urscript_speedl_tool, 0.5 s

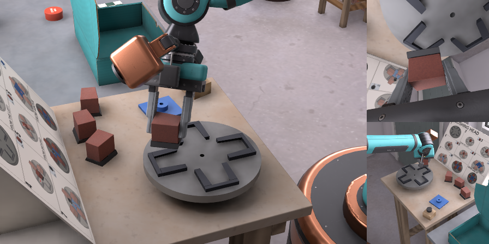R -23 600 814, -12 86 -49, 97 1 -23, 48. Camera 725, 1 58 81, 100 -1 0

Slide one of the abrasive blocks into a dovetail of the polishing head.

speedl(in_tool([0.027, 0.088, -0.041, -0.36, 0.00, -0.62]), a=5)
rq_move(167)
